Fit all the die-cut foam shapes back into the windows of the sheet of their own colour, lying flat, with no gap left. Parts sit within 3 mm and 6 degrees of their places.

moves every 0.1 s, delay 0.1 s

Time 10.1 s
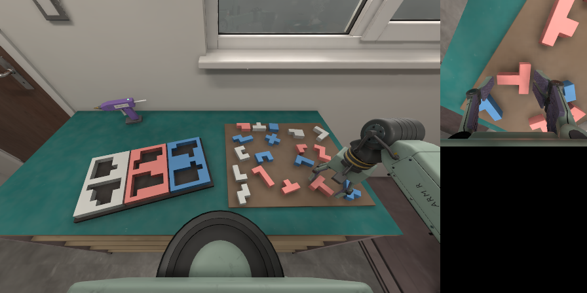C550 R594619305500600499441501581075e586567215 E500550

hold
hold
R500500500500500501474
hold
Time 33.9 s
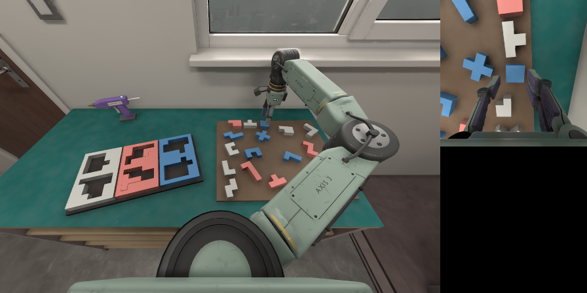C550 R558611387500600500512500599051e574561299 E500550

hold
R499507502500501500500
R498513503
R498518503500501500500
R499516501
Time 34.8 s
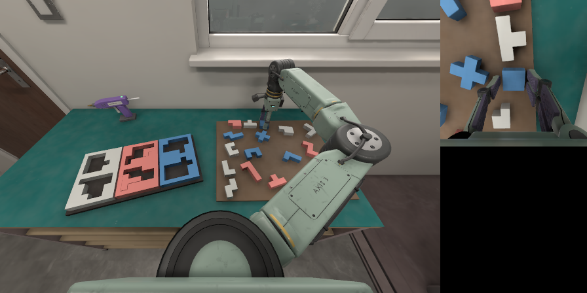C550 R558619388500600500513500599051e575565300 E500550

hold
R500500500500500500480
hold
hold
hold
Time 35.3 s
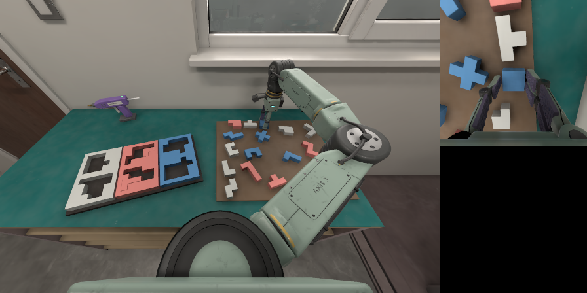C550 R558620388500600500513500599044e575565300 E500550

hold
hold
hold
hold
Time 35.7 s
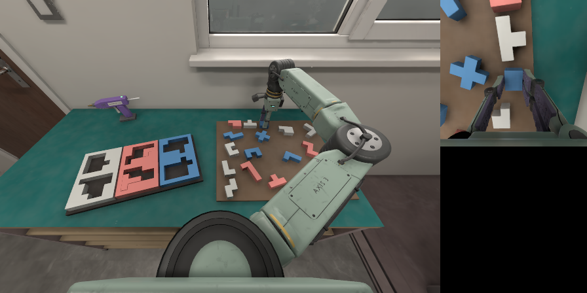C550 R558619389500600500513500599033e575565300 E500550

hold
R500502500500500500497
hold
R500502500500500500496
R500502500500500500490
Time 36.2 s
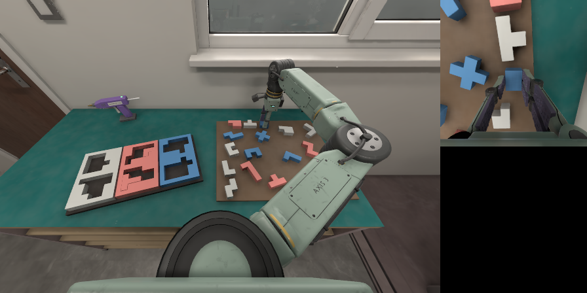C550 R558619389500600501513499599030e575565300 E500550

R500501500500500500505
hold
R500501500
R500500500500500500490
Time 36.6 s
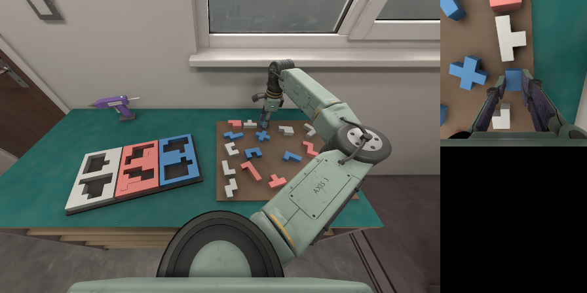C550 R558620388500600501513499599031e575565299 E500550

R500500500500500500496
hold
R500500500500500500495
hold
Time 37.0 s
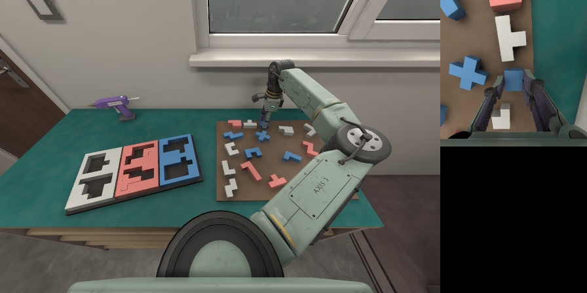C550 R558620389500600501513499599032e575565299 E500550

R499501501
hold
hold
R500501500
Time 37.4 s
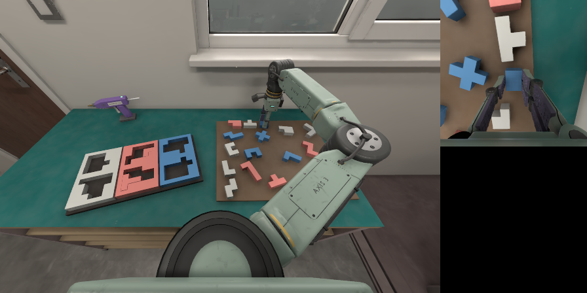C550 R558620389500600501513499599031e575565300 E500550

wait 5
R500493500
R500485500
R497478498
R492476495500499500500
R483479489500498500500
